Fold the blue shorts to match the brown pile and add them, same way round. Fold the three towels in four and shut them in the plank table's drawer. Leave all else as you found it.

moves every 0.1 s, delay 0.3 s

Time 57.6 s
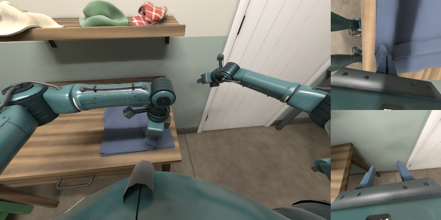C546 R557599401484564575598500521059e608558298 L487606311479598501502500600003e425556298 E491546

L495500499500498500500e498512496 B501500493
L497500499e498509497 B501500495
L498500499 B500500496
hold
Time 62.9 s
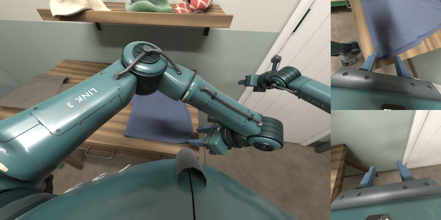C549 R606598377507564576600500491059e624556264 L529605305449578537560500580051e489537306 E509549

L501494500495500493500
L500493501495500493500
L499492501495500494500
L498492501495500494503
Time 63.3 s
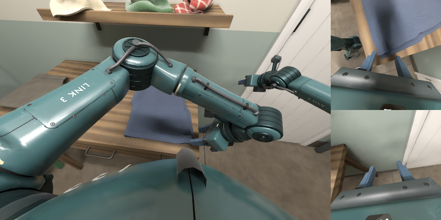C549 R606598377507564576600500491059e624556264 L529603305457585531560500580054e484536309 E509549

L497491502495500493500
L496490502495500493500
L495489503495500494500
L494488504495500494503
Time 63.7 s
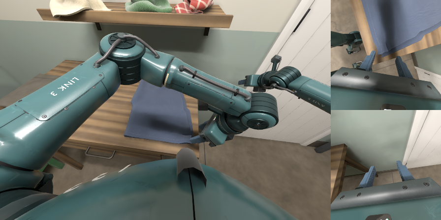C549 R606598377507564576600500491059e624556264 L529600305466591525560500580057e476535313 E509549

L492488505495500494500
L490488505496500494500
L493492503497500496500
hold
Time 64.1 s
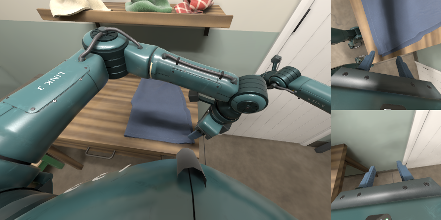C549 R606598377507564576600500491059e624556264 L527595307475595519560500580060e467533316 E509549

hold
hold
R497500496498503501500 L494501503500499500500
R495500491496507502500 L488501505499498499500
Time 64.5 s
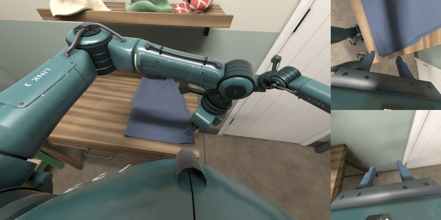C549 R606598377507564576600500491059e624556264 L524592308480597515560500580060e463533317 E509549

R492500489495509503500 L484501507499497498500
R491500488495510503500 L483500507499497498500
R490501487494511503500 L482500508499497498500
R489501486493512504500 L481501508499496498500e476497502
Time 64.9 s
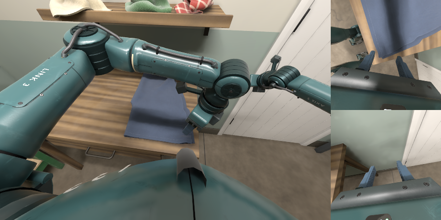C549 R605598375511567573599501484059e624556265 L521592309480597514558500581060e458533318 E509549

R488501485493512504500 L479501509498496498500e475498501
R488501484493513504500 L478501510498496498500
R486501484492514504500 L477501511499496497500
R485501484491514504500 L477502511499496497500
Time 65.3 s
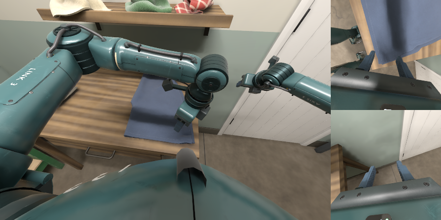C549 R600598369518574564595505468059e623556267 L513593312483598512554500584060e448533319 E509549

R483501483491514505500 L476502512498496497500
R482501483492515505500 L476502513498495497500
R481501484491516505500 L475502513498495497500
R481501484491516505500e487498515 L475503513498495497500
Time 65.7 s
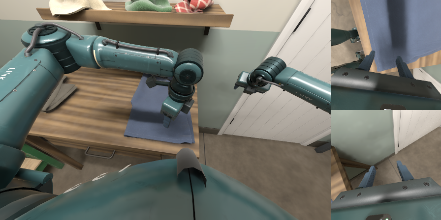C549 R594598362525583551586505450059e619556271 L503593317486599509549499587060e435534318 E509549

R480501485491516505500e486498515 L475503514498495497500
R479502485491516505500e485500515 L475503514499495498500
R478502485492516506500e486503513 L474503514499495498500
R478501486494516506500e488504510 L475503515499495498500
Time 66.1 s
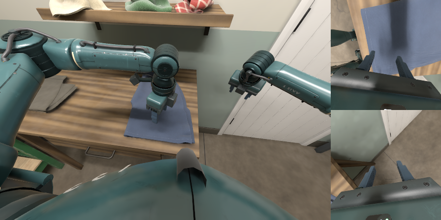C549 R585599355528591532570503428059e614556277 L491595323491599504542500591060e422536316 E509549

R477501487496516507500e489504509 L475503515500495498500
R475501489497517508500 L476504515500495499500
R475502489498517507500 L476504515500495499500
R475502490498516507500e491501507 L477505516500495498500
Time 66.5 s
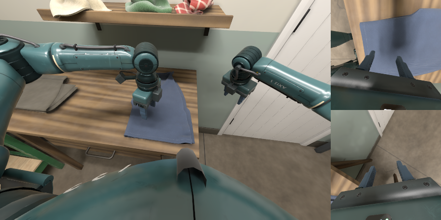C549 R577600349526595518553502415059e609558282 L482596328493600503536500593060e411538311 E509549

R475502491498516507500e493497506 L477505516499495498500
R475502492498516507500e492499506 L478505515499495499500
R475503492498515507500e493500505 L479505514500495499500
R475503493498514507500e494497505 L480505514500495499500
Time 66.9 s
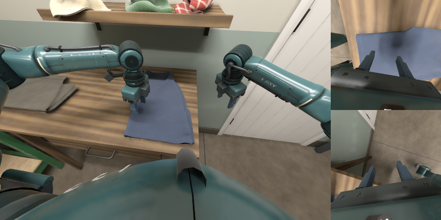C549 R565600345518598509528503404059e605558285 L471598336496600502528500596060e404539307 E509549

R476502494499513506500e494498505 L482505514500496499500
R478502495499513506500 L483505513500496499500
R478502495499512506500 L484505512500496499500
R479501496499511505500 L484504512500496498500
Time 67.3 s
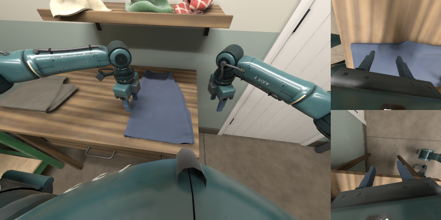C549 R556602342510599504509503400059e602558288 L463600341497600501522500598060e399541304 E509549

R481502497499510505500 L486504511500497499500
R484502497499509504500 L488503509500498499500
R491501498499506502500 L494502505
L498501502500499500500
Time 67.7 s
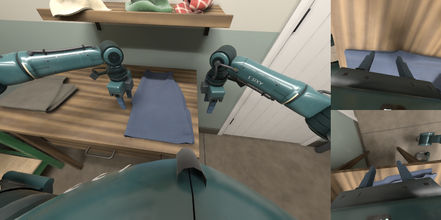C549 R547602340503600501492502400059e598560289 L456602346499600501516500599060e396542302 E509549

hold
hold
R491501502500499501503 L503502503500500500503
R482502504500499501506 L507504506500500500506
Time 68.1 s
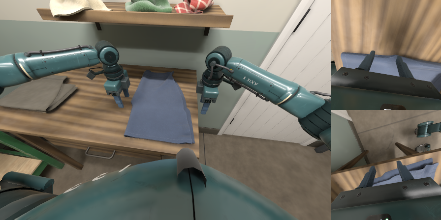C549 R543602339500600500485500401059e597561289 L454602348500600500515500599060e396542301 E509549

R475504506 L510506509
R473504509500500500504 L510507511500500500504
R472506511 L510508513e515500511
R473507513501500500504 L510509514500500500504
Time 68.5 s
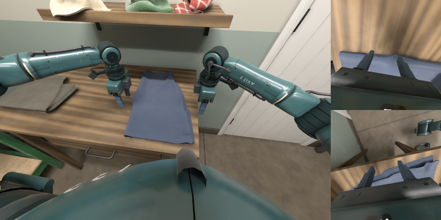C549 R538603340499600500486500401065e592561292 L455604350500600500514500599066e398543303 E509549

R474509515 L510508515
R476509516500500500503 L508509515500500500503
R478509516 L507508515
R481509516500500500503 L506507514500500499503
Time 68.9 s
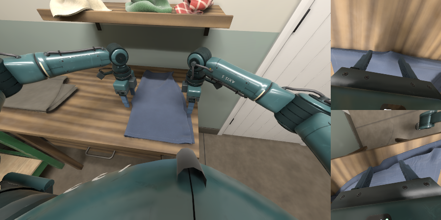C549 R527606345499600500486500401073e581561297 L460607355500600500514500599074e404544307 E509549

R485510516 L505506512
R489509514 L503506510
R494505509 L502503506
hold
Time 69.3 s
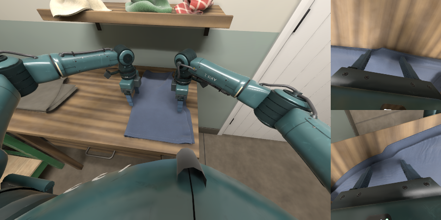C549 R518610352500600499486499401079e569560299 L463611361500600500514500599080e410546310 E509549

hold
L500500500
hold
R500502500 L500502500
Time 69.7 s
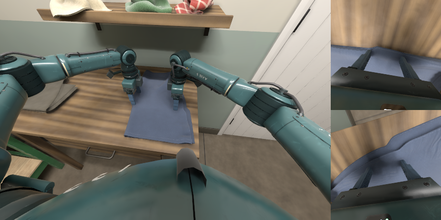C549 R516612356499600500485500401079e566560300 L463612363500600500515500599080e411546311 E509549

R500504500 L500504500
R500505500 L500505500
R500504500 L500504500
R500504499 L500504500
R500505499 L500505500
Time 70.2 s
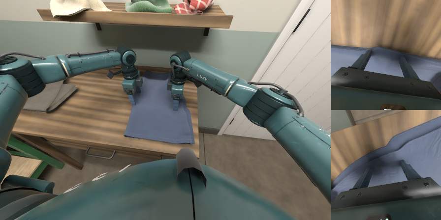C549 R516613356499600500485500401079e566561300 L463613363500600500514500599080e411547311 E509549

L500505500
R500504500500500500490 L500505500500500500490
R500505500500500500490 L499505500499500500490
R500505500500500500496 L499504500499500500490
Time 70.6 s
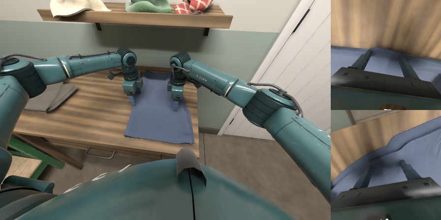C549 R516613356499600500485500401079e566561300 L463614364500600500514500599080e411547311 E509549

R501505500499500500503 L500504500499500501503
R501505500499500500492 L500505500499500501496
R501505500500500500490
hold
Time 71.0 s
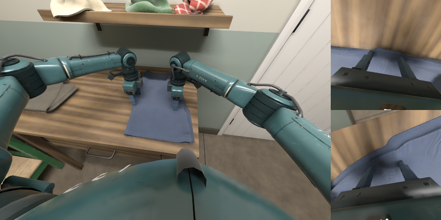C549 R516613356499600501486501401072e566561300 L463614364501600501515499599070e411548311 E509549

R500505500500500499504 L499504499
R500505500499500499495 L499505499499500500490
L499505499499500500490
L499505499499500500503
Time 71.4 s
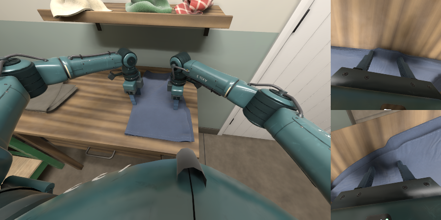C549 R516613356499600501486501401063e566561300 L463614364500600501515499599066e412548312 E509549

R501505500500500500500
R501504500500500500492 L499505499499500500490
L499505500499500500490
R501505500
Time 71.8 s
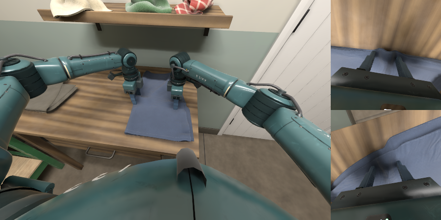C549 R516613356500600500486500401058e565561300 L463614364500600501515499599060e411548311 E509549

L499505499499500501503
R500505500499500500493 L499505499499500501494
L499505500499500500490
L499505500499500500500
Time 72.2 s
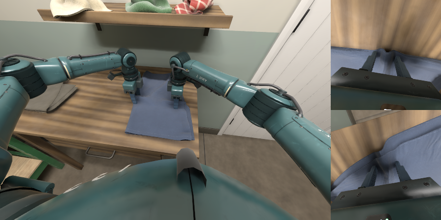C549 R516613356499600501486501401051e566561300 L463614364501600500515499599053e411548311 E509549

L499505499499500500503
R501505500500500500494 L499505499499500501494
hold
L499505500499500501490
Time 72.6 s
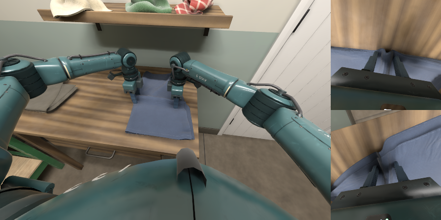C549 R516613356499600500486500401044e565561300 L463614364501600501515499599045e411548311 E509549

L499505499499500500500
R501505500499500499492 L499505499499500500495
hold
hold
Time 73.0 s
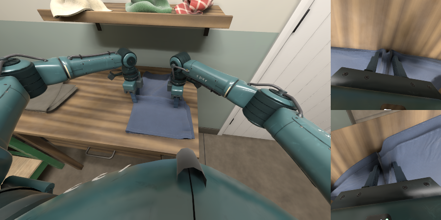C549 R516613356499600501486500401038e566561300 L463614364500600500515500599037e411548311 E509549

R501505499500500500500
R500505499500500500493 L499505499499500500491
hold
R501505500499501500493 L499505499499500501493
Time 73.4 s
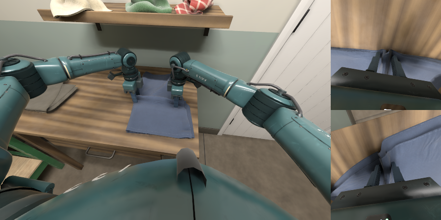C549 R516613356500600500486500401031e566561300 L463614364500600501515499599032e411548311 E509549

hold
R501505500499500500492 L499506500499500501492
hold
R500506500499500499494 L499506499499500500494
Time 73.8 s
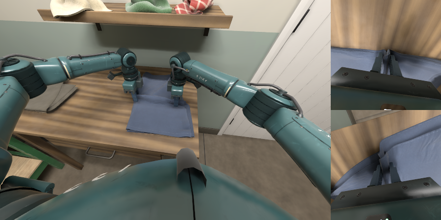C549 R516613356499600501486500401018e566561300 L463614364500600500515500599018e411548311 E509549

L499506499499500500494
R500506499500500500495 L498507498499501501495
R500506499500500500495 L498507498499501501495
R501505500499500500495 L498507498
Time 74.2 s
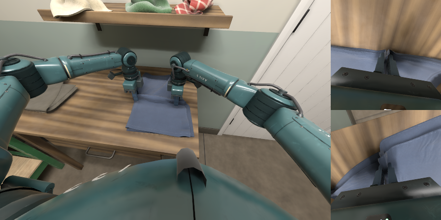C549 R516613356500600501486500401010e565561300 L464613364501600501514499599009e411547312 E509549

L498506498
hold
hold
R500498496 L498500495
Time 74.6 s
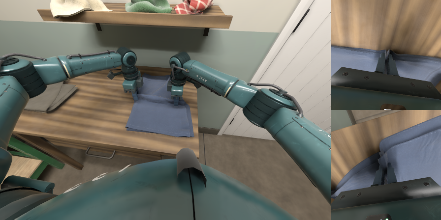C549 R516613356499600501486500401009e566561300 L464613364501600501515499599008e411547311 E509549

R500491492 L497493490
R499485489 L497486487
R498481486 L497481485
R498480483 L497481482
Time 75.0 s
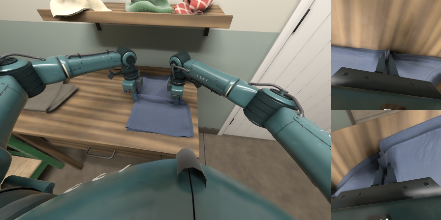C549 R516612354499600500486500401009e567561299 L463612362500600500515500599007e410546310 E509549

R497481480 L497481479
R497481477 L496481477
R497482476 L496481476
R496482476 L496481476499500500500
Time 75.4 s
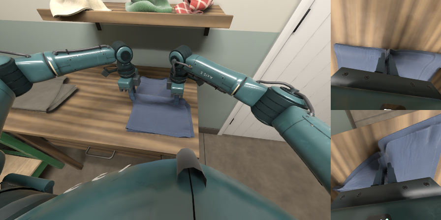C549 R515604347499600500486500401009e572559299 L462604354500600500515500599007e404543307 E509549

R497482477 L496482477
R497482479500501499500e506490501 L497482480e490490492
R497483481e508484501 L497483481499500501500
R498485484e506481502 L497485483
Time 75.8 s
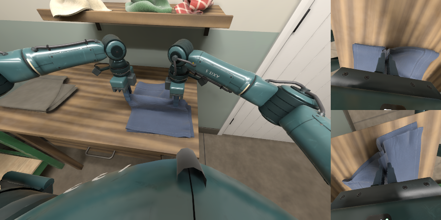C549 R513596337500600500486500401009e575558299 L461596345500600500515500599007e398541303 E509549

R499488487e507481501 L498488486
R499493492499500500500 L499493492499500500500
hold
hold
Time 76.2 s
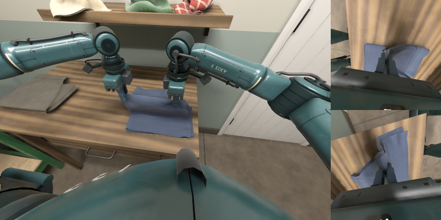C549 R512589330500600501485501401009e578550299 L460590337499600499515501599007e395537301 E509549

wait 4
L499499500
R500497499 L499497500
R500492499e500491500 L500492500e500492500
R500485500e500484500 L500486500e500485500
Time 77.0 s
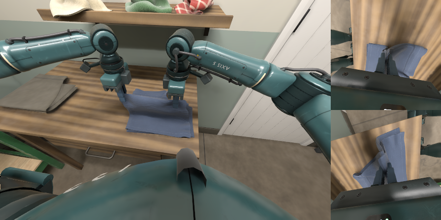C549 R512589329500600500485500401009e578550299 L460589337499600498515502599007e395537300 E509549

R500480500e500480500 L500480500e500480500
R500477500e500478500 L500476500e500479500
R500473500e500475500 L500472500e500476500
R500474500e500476500 L500474500e500476500
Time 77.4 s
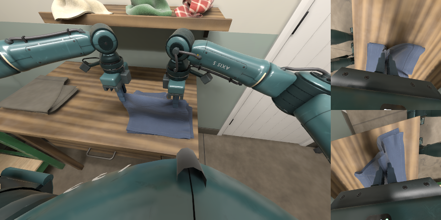C549 R512588329500600500485500401009e578548300 L459589337499600499515502599007e395536301 E509549

R500475500e500476500 L500476500e500477500
R501477500e500477500 L500478500e500477500
R501478500e500477500 L500478500e500477500
R500477500e500477500 L500476500e500476500
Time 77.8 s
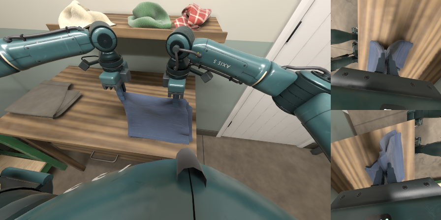C549 R512587329500600500485500401009e578547300 L459587337499600498515502599007e395535301 E509549

R500477500e500477500 L500476500e500476500
R500477500e500477500 L499477500e500477500
R500477500e500477500 L500477500e500477500
R500477500e500477500 L500477500e500477500
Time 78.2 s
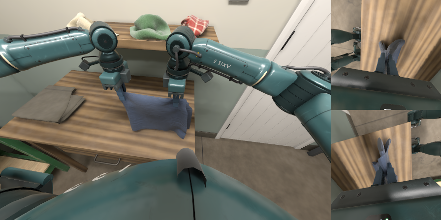C549 R512587329500600500485500401009e578548300 L460587337499600498515502599007e395535300 E509549

R500478499e500478500 L500478500e500478500
R500479499e500478500 L500478500e500479500
R501478500e500478500 L500477500e500478500
R501477500e500477500 L500477500e500477500
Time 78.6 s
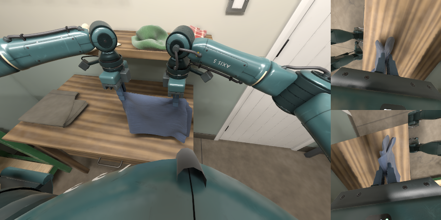C549 R512587329500600500485500401009e578548300 L459587337499600498515502599007e395535301 E509549

R500479500e500478500 L500480500e499477499
R500485500e500482500 L499485500e499481499
R500491500e500488500 L499490500e499488500
hold
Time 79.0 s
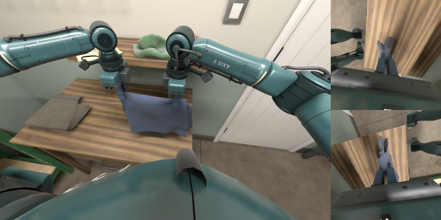C549 R512587329500600500485500401009e578548300 L460587337499600498515502599007e395535301 E509549

hold
hold
hold
hold
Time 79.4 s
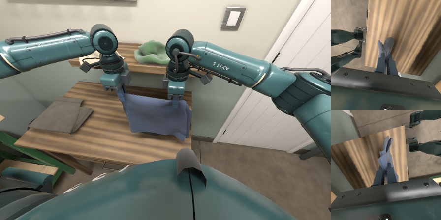C549 R512589329500600500485500401009e578550299 L459589337499600499515502599007e395537301 E509549

hold
hold
hold
hold
